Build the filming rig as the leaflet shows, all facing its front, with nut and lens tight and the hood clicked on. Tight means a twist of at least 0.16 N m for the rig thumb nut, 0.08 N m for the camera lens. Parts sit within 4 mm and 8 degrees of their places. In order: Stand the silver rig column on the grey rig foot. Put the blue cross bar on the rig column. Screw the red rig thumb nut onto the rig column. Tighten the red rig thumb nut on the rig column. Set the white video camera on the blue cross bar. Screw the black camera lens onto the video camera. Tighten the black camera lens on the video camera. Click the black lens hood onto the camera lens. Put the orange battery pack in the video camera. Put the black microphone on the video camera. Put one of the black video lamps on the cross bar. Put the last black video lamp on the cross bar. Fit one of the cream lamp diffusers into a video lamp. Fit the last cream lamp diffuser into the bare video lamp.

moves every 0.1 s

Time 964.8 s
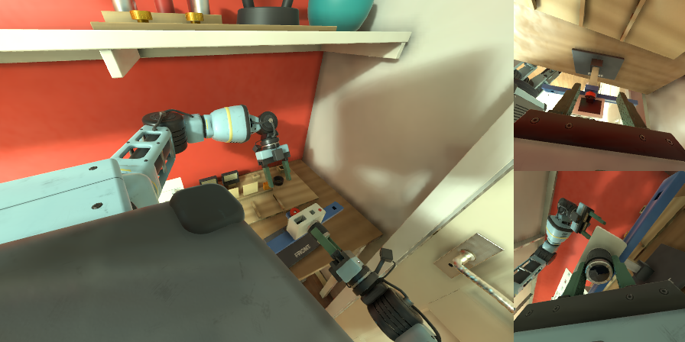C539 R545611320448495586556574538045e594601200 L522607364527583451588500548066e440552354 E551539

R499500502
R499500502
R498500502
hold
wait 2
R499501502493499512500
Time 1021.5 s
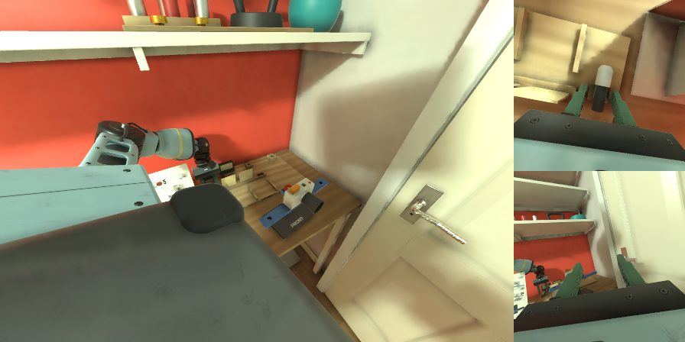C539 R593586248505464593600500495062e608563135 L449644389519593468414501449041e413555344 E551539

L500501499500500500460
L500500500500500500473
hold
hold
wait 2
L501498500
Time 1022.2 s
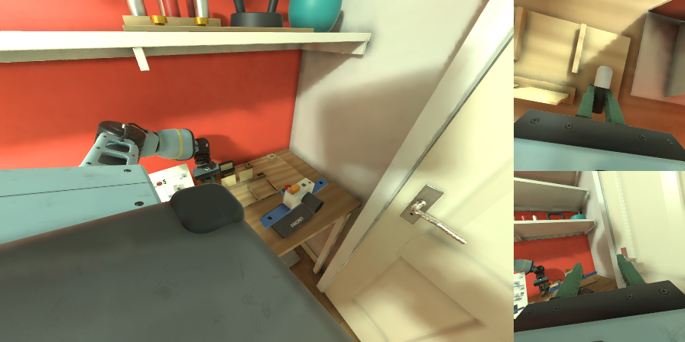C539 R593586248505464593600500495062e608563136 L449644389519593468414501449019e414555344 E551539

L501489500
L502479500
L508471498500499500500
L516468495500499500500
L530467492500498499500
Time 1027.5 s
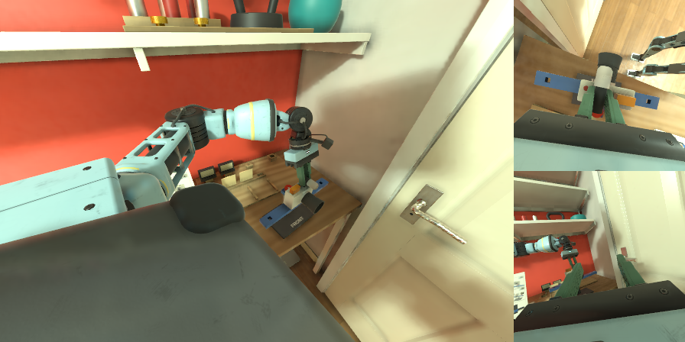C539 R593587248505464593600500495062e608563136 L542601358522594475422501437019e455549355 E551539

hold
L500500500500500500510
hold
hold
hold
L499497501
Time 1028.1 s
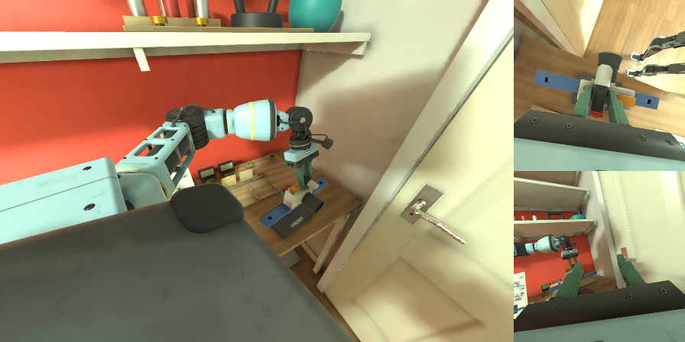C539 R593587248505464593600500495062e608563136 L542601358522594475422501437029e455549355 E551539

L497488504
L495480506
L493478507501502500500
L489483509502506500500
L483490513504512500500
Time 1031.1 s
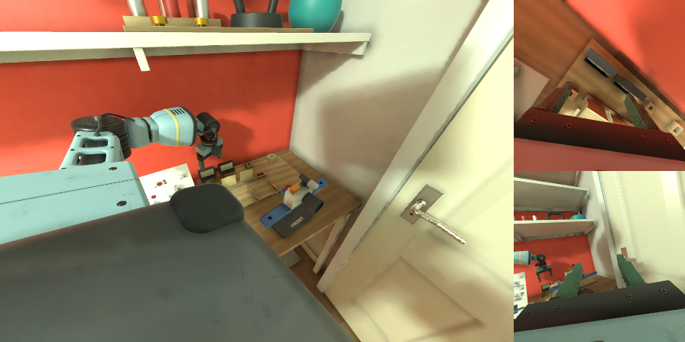C539 R593587248505464593600500495062e608563136 L446620411487597519560493579095e408549341 E551539

L481513509500529506500
L482514509500526506500
L485515508500520505500
L490515506500513503500
L495512504500507501500
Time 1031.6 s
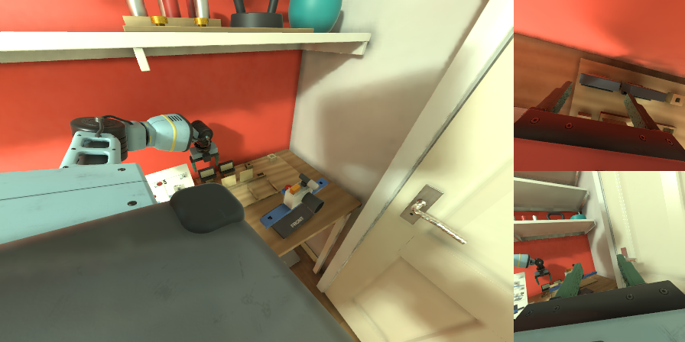C539 R593587248505464593600500495062e608563136 L438628415486596523586500551095e407550340 E551539

L497508502
hold
L500501500500500500500
hold
hold
L498508505
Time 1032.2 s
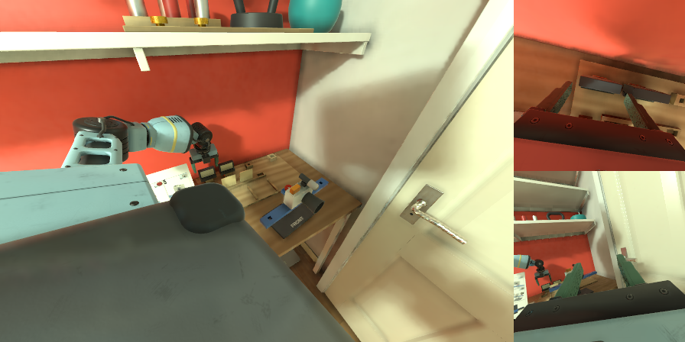C539 R593587248505464593600500495062e608563136 L437630416487596524586500550095e408550340 E551539

L497516508
L498516507
L498511504501499500460
L499505501501499500460
L499501500500500500460
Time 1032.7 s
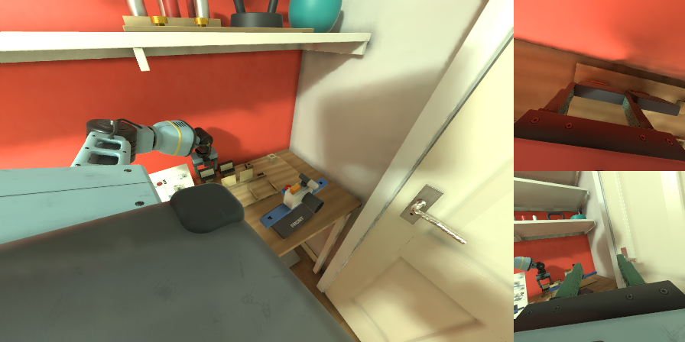C539 R593587248505464593600500495062e608563136 L436636419486596524586500551081e411552342 E551539

L500500500500500500460
L500500500500500500490
L500500500500500500490
L500498500500500500490
L500490500
L501480499
L506473495498500499500
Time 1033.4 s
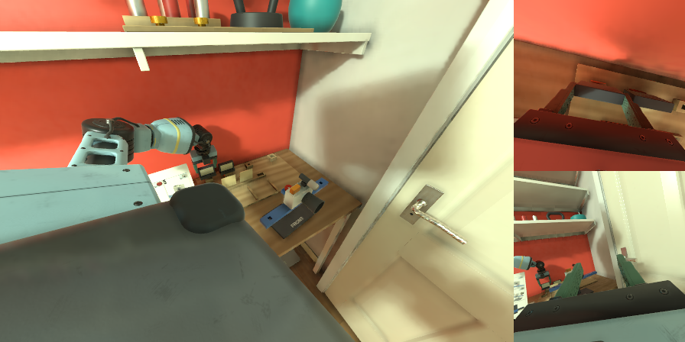C539 R593587248505464593600500495062e608563136 L436632418486596524586500551081e410551341 E551539

L514470489496500497500
L526470479492500495500
L537472469489499492500
L542476463488499491500
L544479461488499492500
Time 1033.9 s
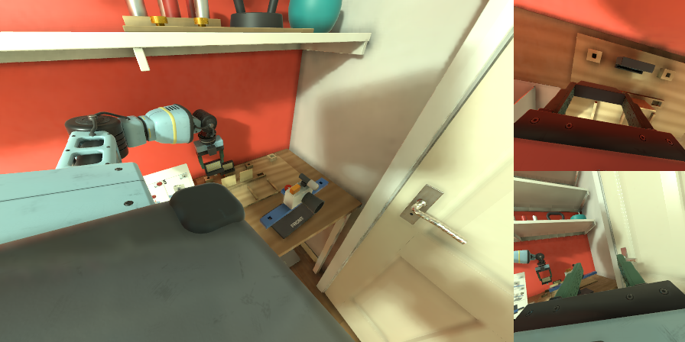C539 R593587248505464593600500495062e608563136 L451617406497600509585498552081e407548340 E551539

L545481460489499493500
L545482460491499494500
L544483459493498495500
L544484458494498496500
L543485457495499497500
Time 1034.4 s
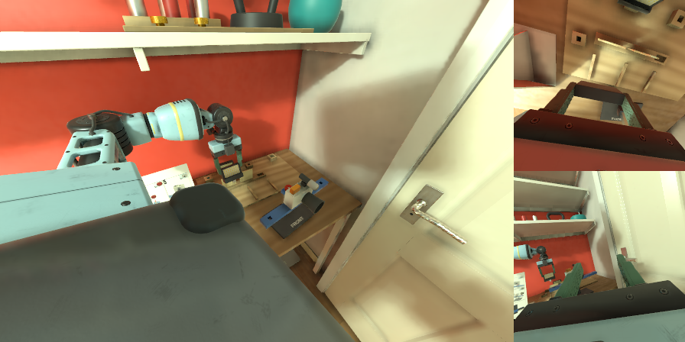C539 R593587248505464593600500495062e608563136 L476607383508600494584497555081e409548341 E551539

L542486458496499498500
L540486458498498500500
L539486456500498501500e518501511
L537487456502499502500e522499512
L535487456504498504500e531499515
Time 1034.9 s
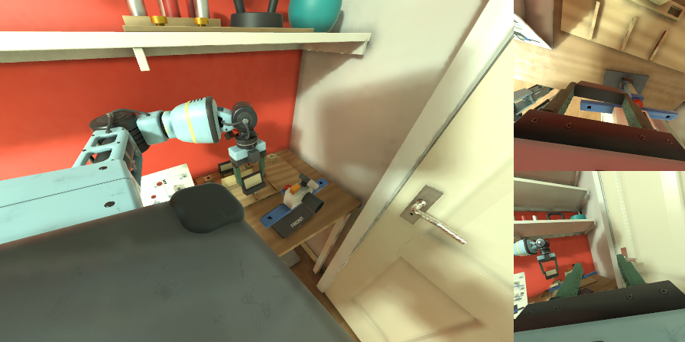C539 R593587248505464593600500495062e608563136 L498599360507599493582498557081e418549346 E551539

L532490455507497507500
L529492457511497510500
L522496463514498512500
L514502470516498513500
L507510480514498510500e543499505
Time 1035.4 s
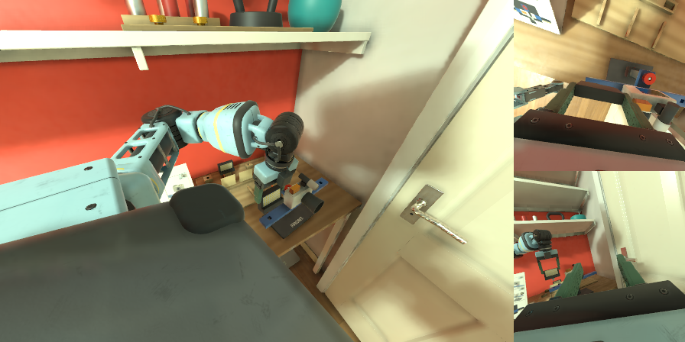C539 R593586247505464593600500495062e607563135 L511596338488598516580500561081e445549355 E551539

L503515488510498507500e528496502
L500514494e515496500
L500510498501500501500e506498500
L500505500e501499500
L500501500500500500500
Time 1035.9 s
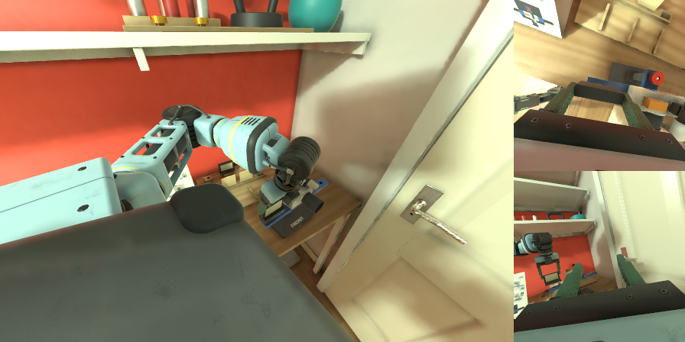C539 R593587248505464593600500495062e608563136 L512602335481595524579500562081e453548355 E551539

hold
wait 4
L500500501
L499501502501500501500
L499502502502499501500
L499502502
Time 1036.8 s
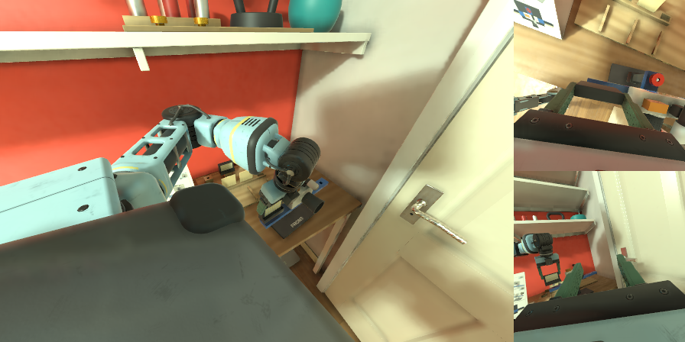C539 R593587248505464593600500495062e608563136 L511603335480595525578500562081e453548355 E551539

L499502502501500500500
L500503501
L500504500
L500505500
L500505500
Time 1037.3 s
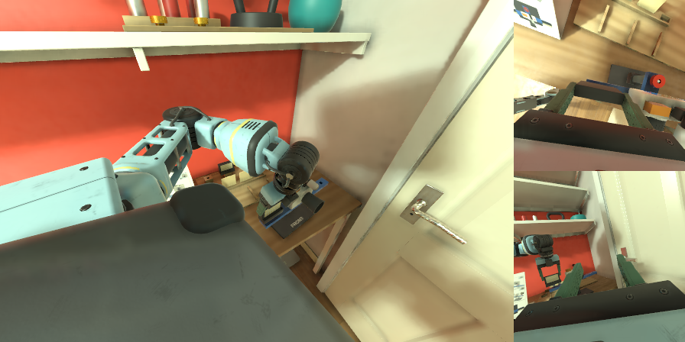C539 R593587248505464593600500495062e608563136 L511605336480594526578499562081e453549355 E551539

L500505500
L500505500
L500505500
L500504500
L500504500
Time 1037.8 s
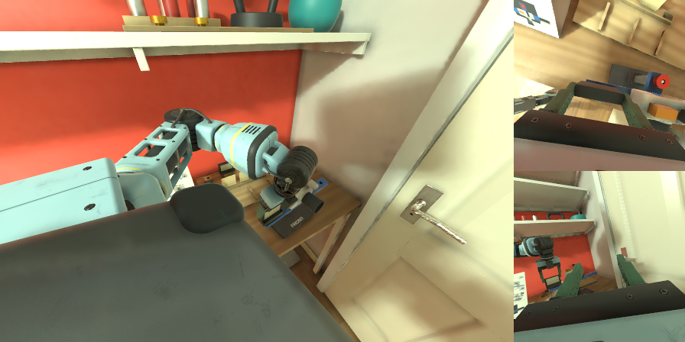C539 R593587248505464593600500495062e608563136 L511608336480594526578499562081e453550355 E551539

L499505500
L499505500
L500503500
L500502500
hold
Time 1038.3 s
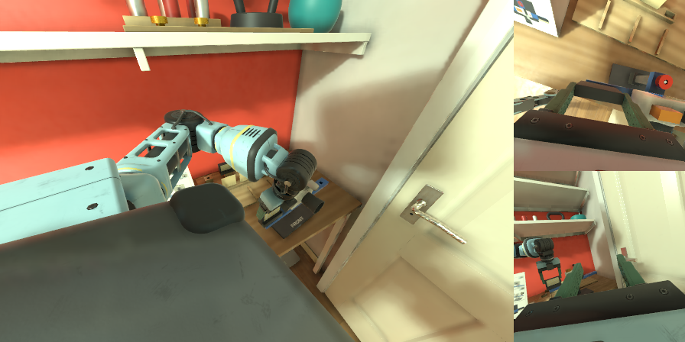C539 R593587248505464593600500495062e608563136 L511609336480594526578499562081e453551355 E551539

hold
L500500500500500500500
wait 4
L500500500
hold
hold
L500500500500500500515
hold
hold
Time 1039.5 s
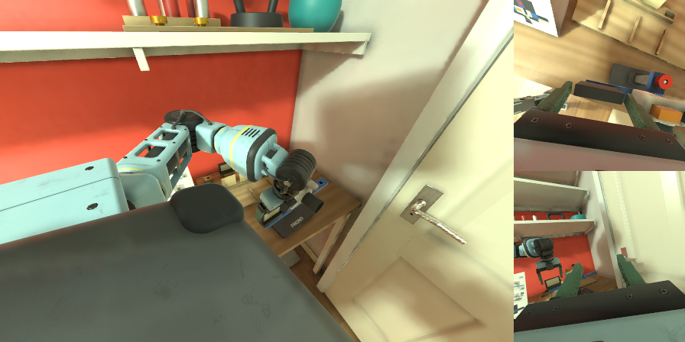C539 R593587248505464593600500495062e608563136 L511609336480594526578499562096e453551355 E551539

hold
hold
L501494499
L503485496
L503482497
L500485502e498489500
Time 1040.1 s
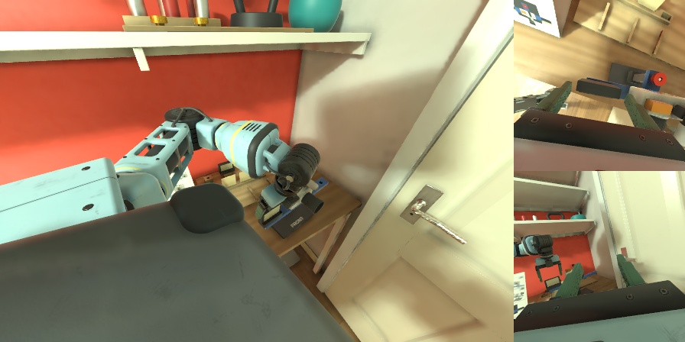C539 R593586248505464593600500495062e608563136 L512604335480594526578499562096e454549355 E551539

L491492512500501500500e483487500
L483499524500502499508e468493498
L475506536499503498500e457501494
L470510545499503498500
L468512549500503499500
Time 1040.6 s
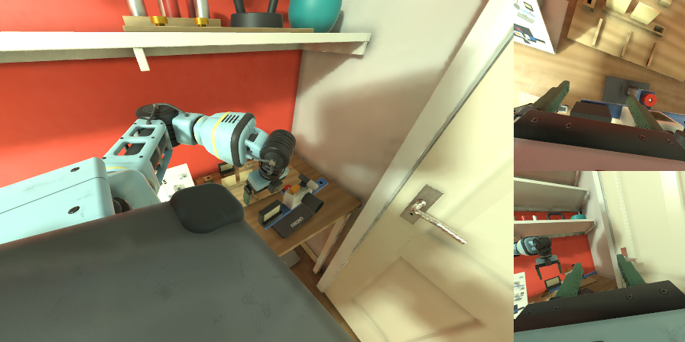C539 R593587248505464593600500495062e608563136 L502605350484595526580498559104e436547353 E551539

L468512550
L469513551500502500500
L470514552500503500500
L470514553
L471514554501502500500
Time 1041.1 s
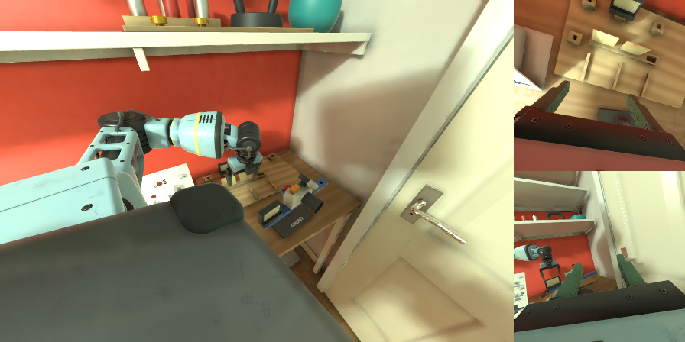C539 R593587248505464593600500495062e608563136 L484612379485595527583498556104e418549346 E551539

L473514553501502500500
L474514553501502500500
L474515554501502501500
L475516554501502501500
L477517553501502501500e516501508
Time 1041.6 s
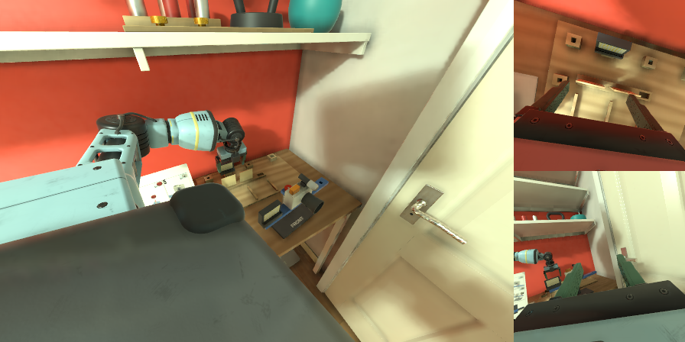C539 R593587248505464593600500495062e608563136 L469620408485595528585498553104e418551346 E551539

L479519551501502502500
L483518544
L488519533501501501500
L493515521
L498511510
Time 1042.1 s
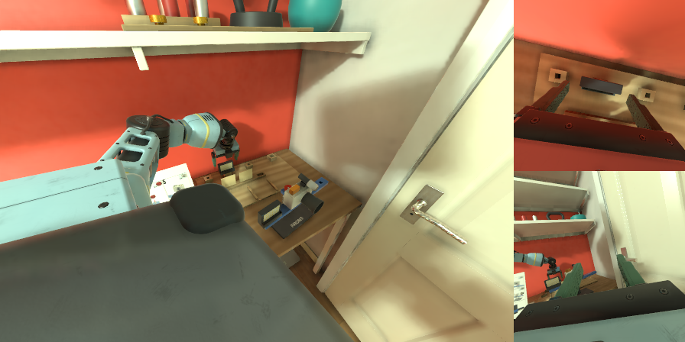C539 R593586247505464593600500495062e608563135 L459630429483594529586500551104e429554351 E551539

L501506504
L501503501
hold
L501500500500501500500
hold
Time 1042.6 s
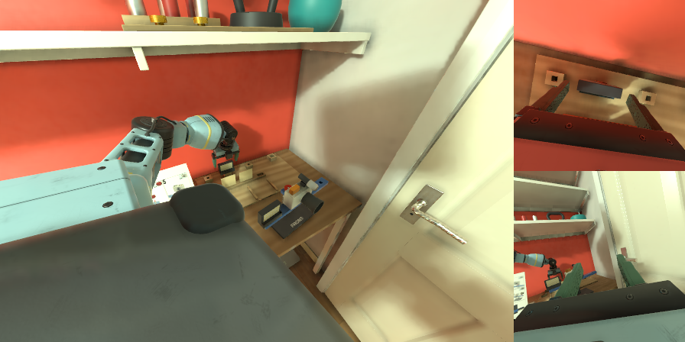C539 R593586247505464593600500495062e608563135 L459632430483594530587500550104e431554351 E551539

hold
L500506502
L498516504
L498518505
L498513504500500500460
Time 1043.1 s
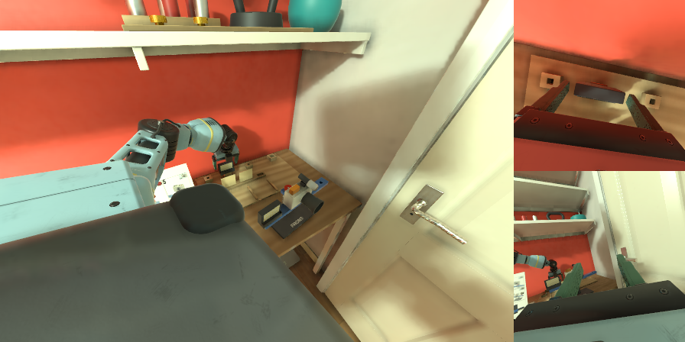C539 R593586247505464593600500495062e608563135 L458637432483594530587500550104e434557352 E551539

L499507502500500500460
L500503500500500500460
L500500500500500500460
L500500500500500500490
L500500500500499500490
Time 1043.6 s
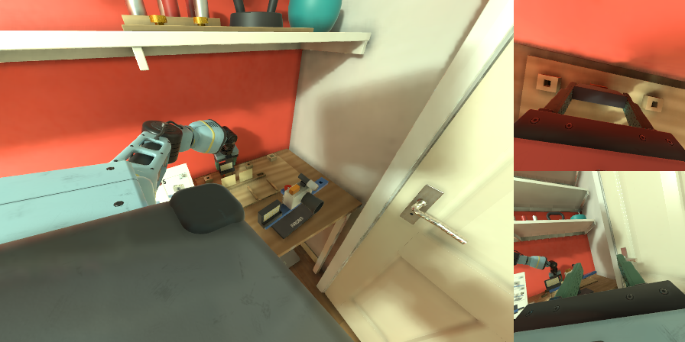C539 R593586247505464593600500495062e608563135 L458638432483594530587500550081e435558352 E551539

L500500500500500500490
L500494500
L500485500
L504476499
L510473496500499500500
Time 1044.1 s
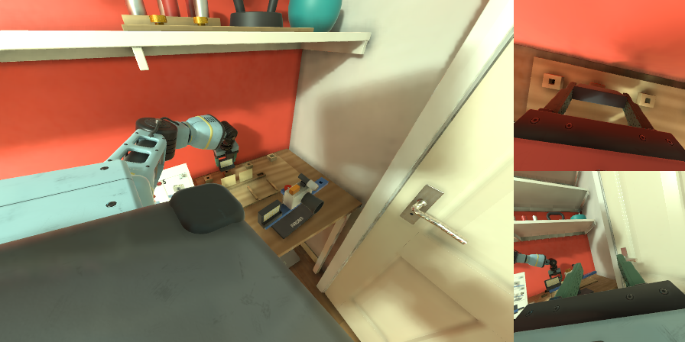C539 R593586247505464593600500495062e608563135 L459631432483594530587500550081e433555352 E551539

L522474492499498500500
L536475486499498499500
L546477482499498499500
L549480480498498500500
L551483478e523492505
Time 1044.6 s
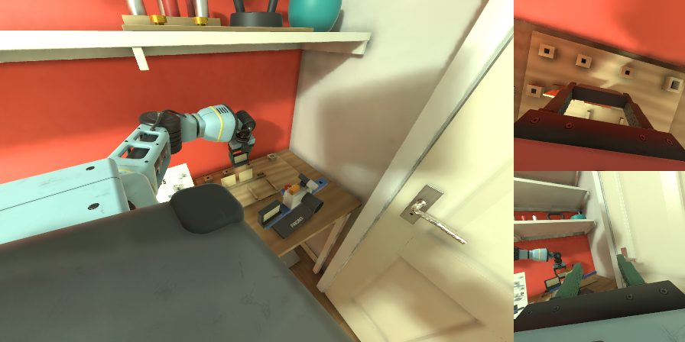C539 R593586247505464593600500495062e608563135 L481619423483595527585500553081e437551353 E551539

L552484477499499500500e525491505
L551485477499498499500
L551486477500498499500
L551485476500498500500
L551487475
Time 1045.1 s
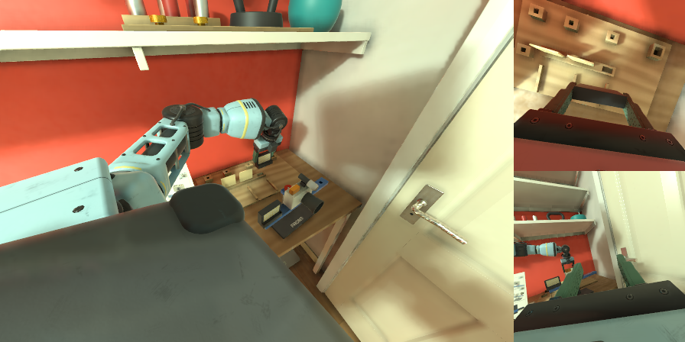C539 R593586247505464593600500495062e608563135 L510610410483595526583500556081e452548355 E551539

L552487475500499500500
L551487475501498500500
L550488474501498501500
L550489474
L550490473501499501500
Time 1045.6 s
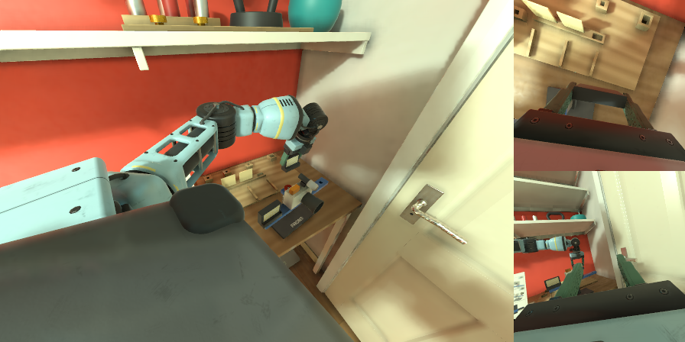C539 R593586247505464593600500495062e608563135 L538604396481595526581500558081e475546353 E551539

L550490473501498501500
L548492473502498501500
L546495473503498501500
L539501477502498501500
L529506482502498501500
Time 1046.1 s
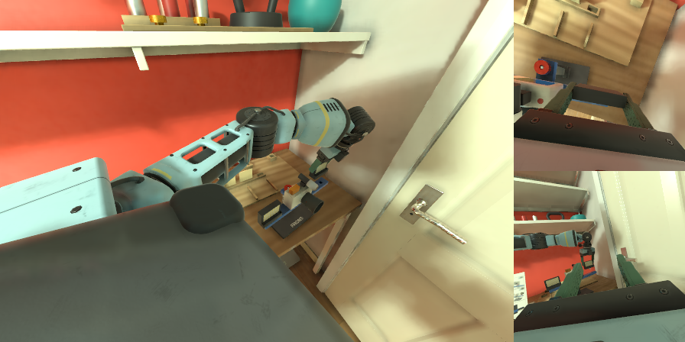C539 R593586247505464593600500495062e607563135 L562602382477593528579500562081e499546343 E551539

L517508489
L507508496
L502505500
L501502500
hold
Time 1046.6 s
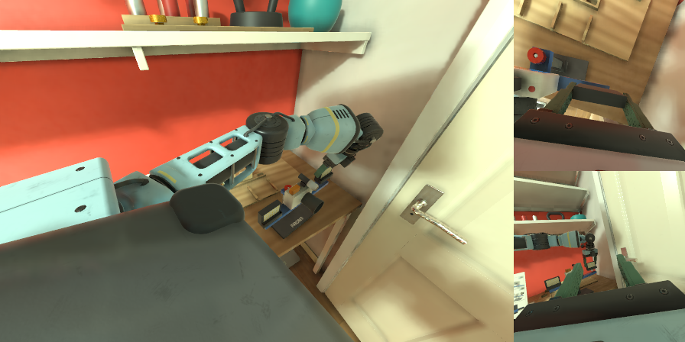C539 R593586247505464593600500495062e608563135 L565605380477593529578500562081e505548339 E551539

hold
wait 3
L500500500
L499501499501500500500
L498502499502500500500
L498502499502500500500
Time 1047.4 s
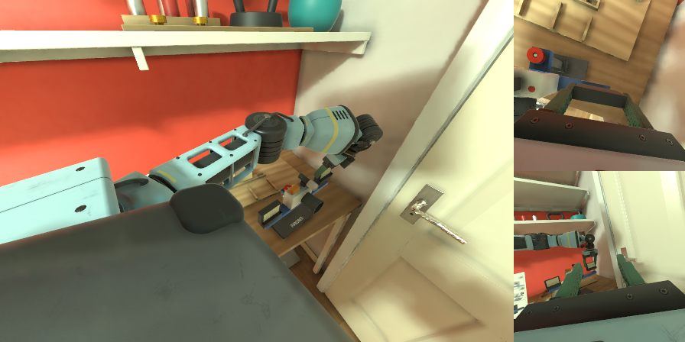C539 R593586247505464593600500495062e608563135 L565605380477592531579499562081e504548340 E551539

L499502499502500500500
L499503499
L499504500
L500504501
L500505501
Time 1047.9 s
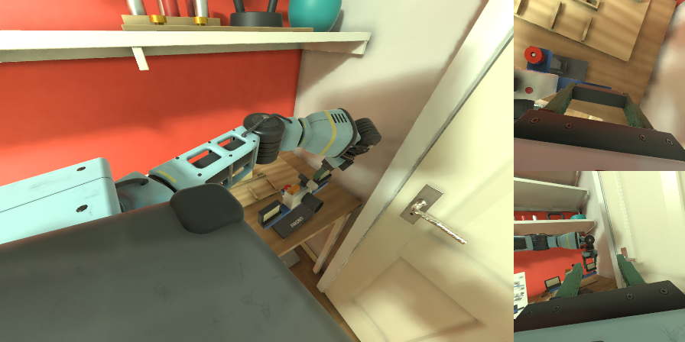C539 R593586247505464593600500495062e608563135 L565607380477592532579498562081e503549340 E551539

L500505500
L500504500
L499504500
L499504500
L500505500
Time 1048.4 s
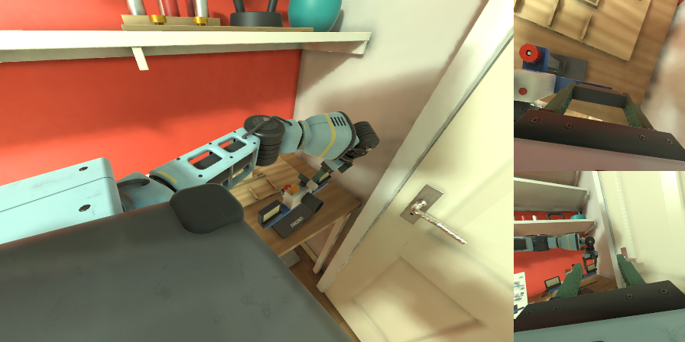C539 R593586247505464593600500495062e608563135 L565610380478592533579497562081e503550340 E551539

L500505500
hold
hold
L499501500500500500515
hold
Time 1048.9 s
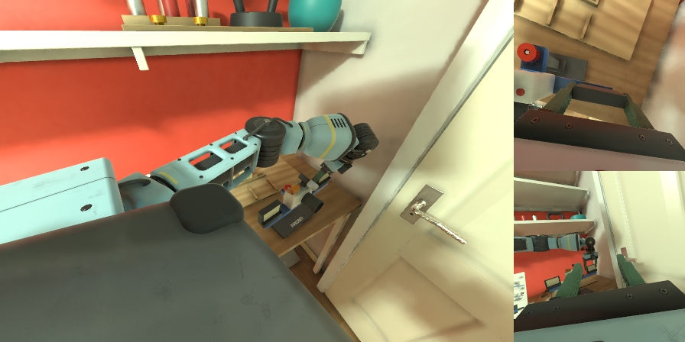C539 R593586247505464593600500495062e608563135 L565611380477592532579498562090e504551340 E551539

hold
hold
hold
L502494498
L504483494
L506476492
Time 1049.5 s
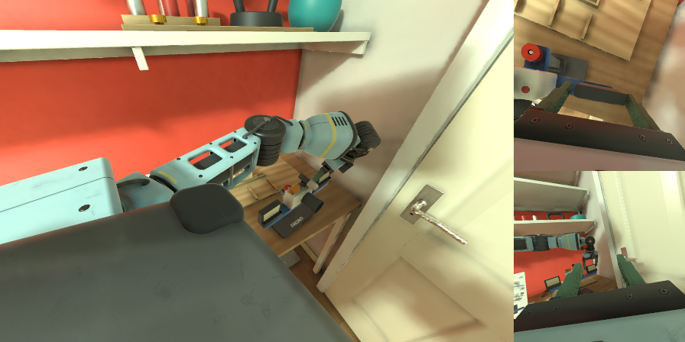C539 R593586247505464593600500495062e608563135 L565609379477592532578498562096e504549340 E551539

L505475492500500501500
L498479498500501501500e496485501
L486485507500502499489
L471493517500503499500
L459502524500503499500
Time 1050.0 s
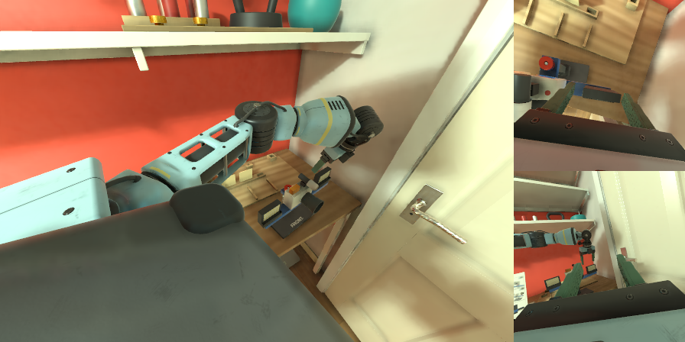C539 R593586248505464593600500495062e608563136 L560598381478592533580497559085e497542344 E551539

L452508528500503499500
L448511529499503499500
L446514528499503500500
L446517527499502500500
L447519525499502500500
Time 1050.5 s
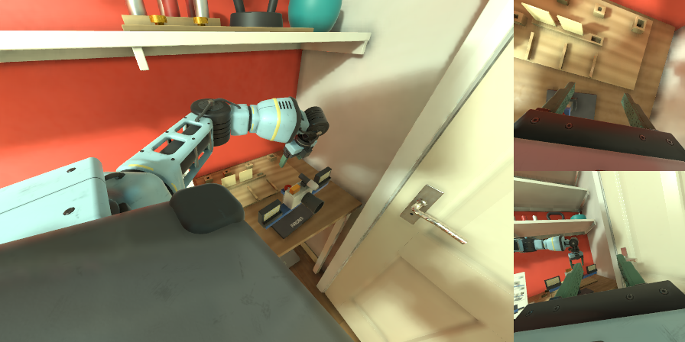C539 R593586247505464593600500495062e608563135 L532605396481592534583497555085e469545354 E551539

L446520524499502500500
L445521523498502500500
L446522522498502500500
L448525520498502501500
L451527518498502501500
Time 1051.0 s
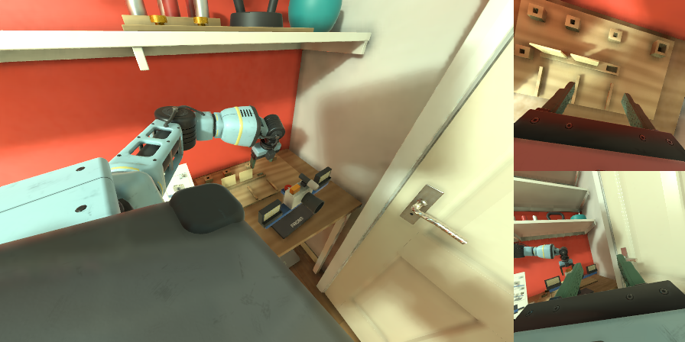C539 R593586247505464593600500495062e608563135 L502617408482593531586499552085e445549355 E551539

L458527516
L469524513499501500500
L482518509499501500500
L492512505e500500500
L497507502
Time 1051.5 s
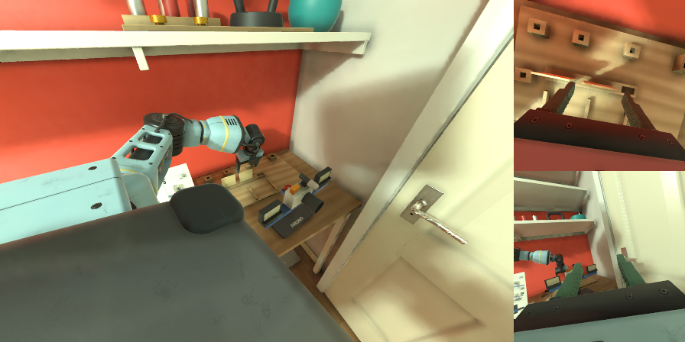C539 R593586247505464593600500495062e608563135 L487629414483594530587500550085e438552353 E551539

hold
hold
L500501500
L499509502
L498516504
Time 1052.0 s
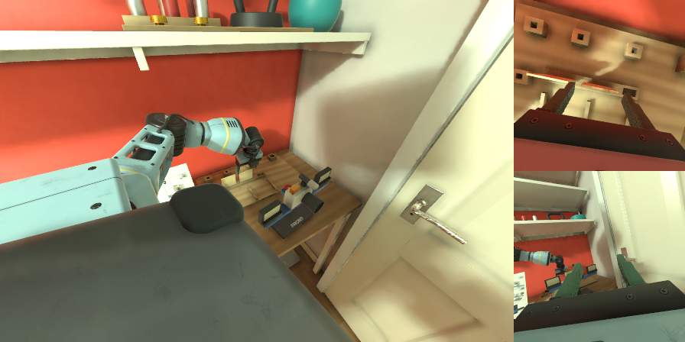C539 R593586247505464593600500495062e608563135 L487632415483594530587500550085e439553354 E551539

L498516504500500499500
L499510503500500499460
L499504502500500500460
L500501500500500500460
L500500500500500500460
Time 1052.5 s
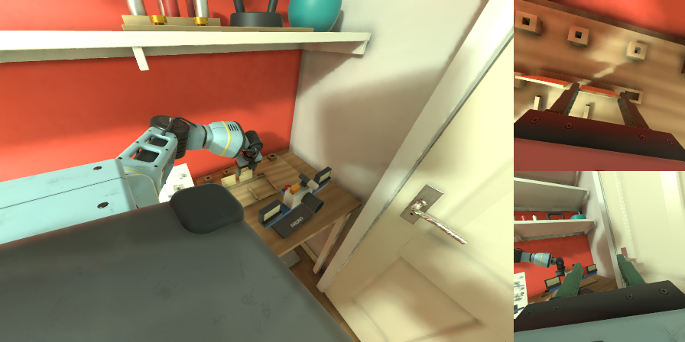C539 R593586247505464593600500495062e608563135 L486636416483594530587500550071e441555354 E551539

L500500500500500500490
L500500500500500500490
L500498500500500500490
L500490500
L501481500
L507476499
L516474497501500499500
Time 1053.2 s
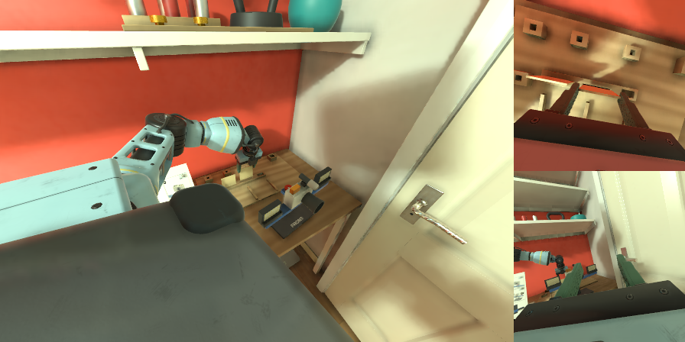C539 R593586247505464593600500495062e608563135 L487629416483594530587499550071e439553354 E551539

L530474493501499498500
L542474490501499498500
L549474488501499498500
L551473486502499498500
L550473484501499498500
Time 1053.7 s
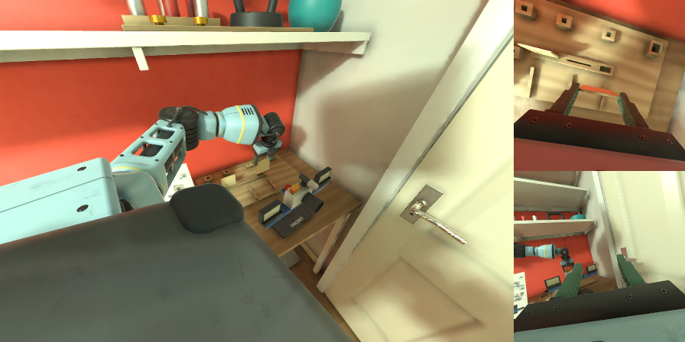C539 R593586247505464593600500495062e608563135 L510614410486594532586495551071e451549355 E551539

L549473482501499499500e536487500
L548473481501499499500
L547472480500498499500
L546471479500498500500
L546470478
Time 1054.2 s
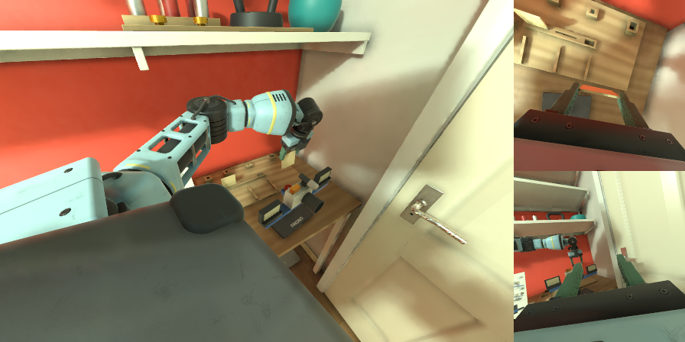C539 R593586247505464593600500495062e608563135 L536598400487594532584493554071e472542354 E551539

L544470476500498501500
L542470474500497501500
L542471471500497502500
L540475470500497503500
L534483471500497503500
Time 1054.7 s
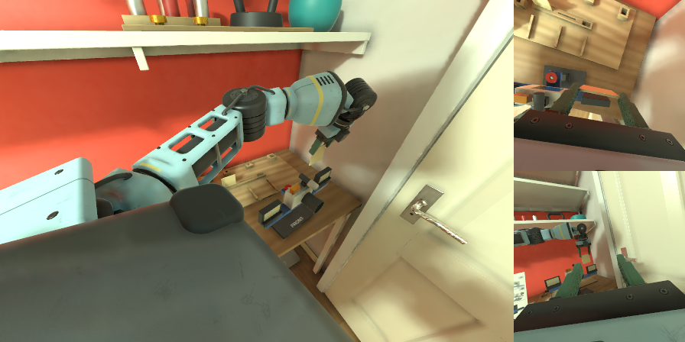C539 R593586247505464593600500495062e608563135 L560582385483593532581496558071e496535344 E551539

L527495474499497503500
L518513480499497503500
L511527486499498502500
L505530493500499501500
L501525497
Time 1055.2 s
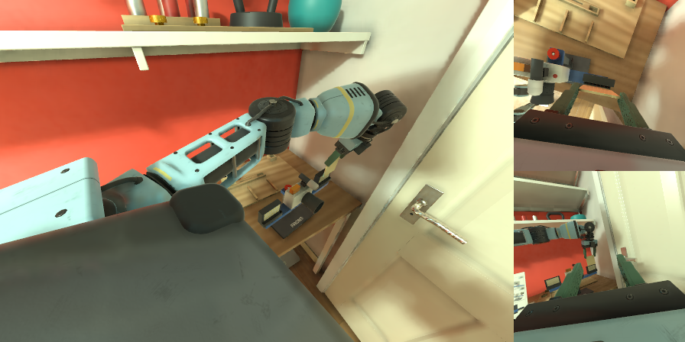C539 R593586247505464593600501495062e608563135 L569590375477593530579500562071e508540337 E551539

L500518499
L499511500
L500504501
hold
L500501500
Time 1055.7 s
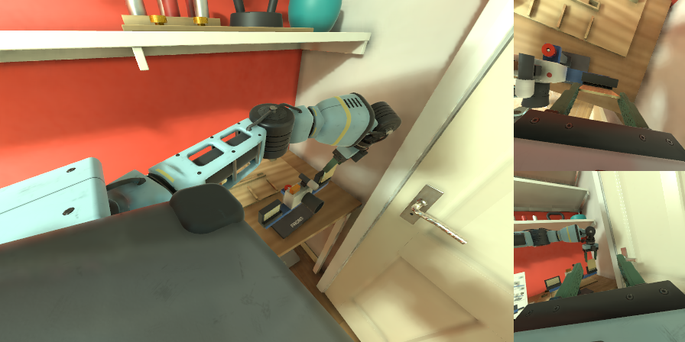C539 R593586247505464593600500495062e608563135 L569595375477593530579500562071e508542337 E551539

hold
hold
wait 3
L499501501501499501500
L498502502
L498502502501500500500
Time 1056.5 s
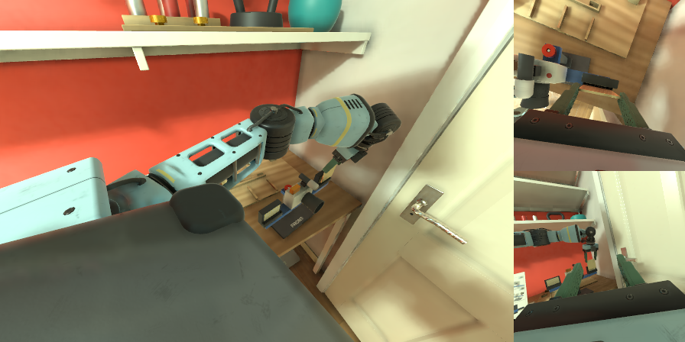C539 R593586247505464593600500495062e608563135 L569596375476592530578500562071e508543337 E551539

L498502502
L499504502501500500500
L500506500
L500505499
L500505500
